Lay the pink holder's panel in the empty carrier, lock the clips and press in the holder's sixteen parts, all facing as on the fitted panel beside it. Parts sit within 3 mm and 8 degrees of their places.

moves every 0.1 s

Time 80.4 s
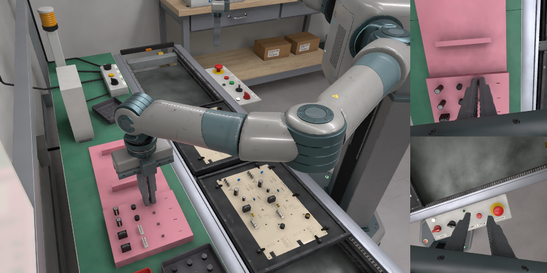C538 R513629575500600500504500600036e556576647 L466658389500600501589500546005e547584363

L502490501
L502485502
L503481512
L504480526
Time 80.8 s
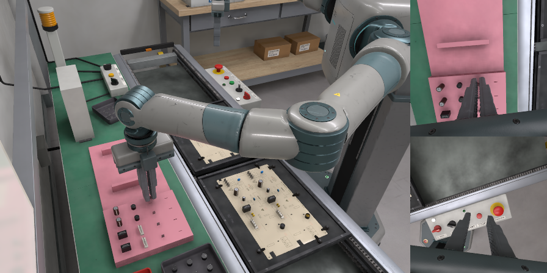C538 R513629575500600500504500600036e556576647 L466654391500600501589500546005e547583362

L505486545
L507494559500499500500
L509500568
L510503571
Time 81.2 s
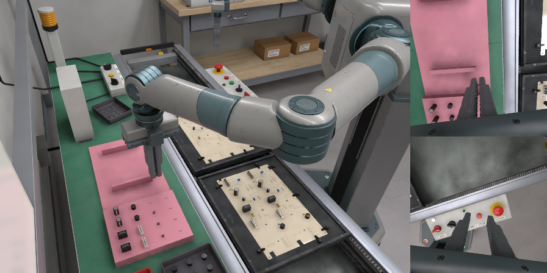C538 R513629575500600500504500600036e556576647 L468652410500600500588500547005e543582366

L510503572
L510504572e472500529
L509504572500499500500e471500532
L509504572
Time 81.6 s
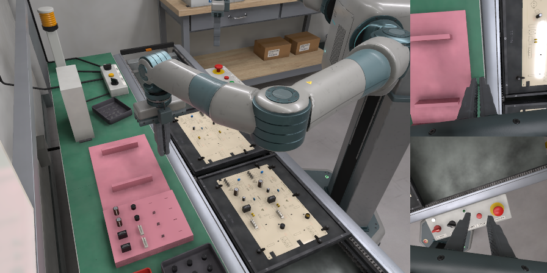C538 R513629575500600500504500600036e556576647 L471654434500600500588500547005e535582374

L509504572
L510504572
L510504572
L510504572
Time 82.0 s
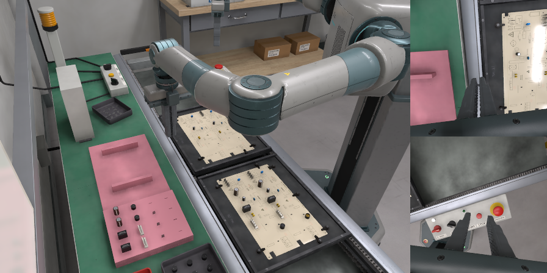C538 R513629575500600500504500600036e556576647 L474655458500600500588500548005e526584387

L509504572501499500500
L510504572
L510504572
L509505569e479503555
